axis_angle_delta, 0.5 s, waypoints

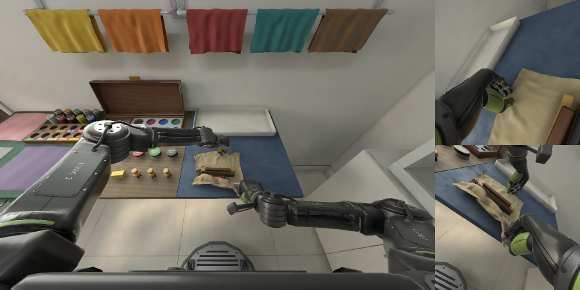R 332 -100 820, 4 11 -99, 99 9 5, 0, tips 17 46 121, 20 60 125, 5 54 124, -13 53 122, -28 55 109. L 565 -28 815, 2 -1 -100, -81 58 -2, 9, tips 15 -35 124, 21 -58 125, 4 -59 126, -13 -59 122, -28 -61 109. Base. Head 0 49. Camera 100 -1 1404, 66 0 -75, 0 -100 0

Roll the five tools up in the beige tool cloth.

right position: 0.0 -0.1 0.0; rotation: -0.79 0.54 0.30 0.1; thumb: 0.0 0.8 -0.3; index: 0.0 -0.8 -0.3; middle: 0.0 -0.2 -0.1; ring: 0.0 0.0 0.0; little: 0.0 0.1 0.0
left position: 0.6 0.3 -0.2; rotation: 0.37 -0.92 -0.08 0.3; gripper: 0.8; thumb: -0.3 -0.1 -0.1; index: 0.0 -0.3 0.0; middle: 0.0 -0.3 0.0; ring: 0.0 -0.3 0.0; little: 0.0 -0.3 0.0
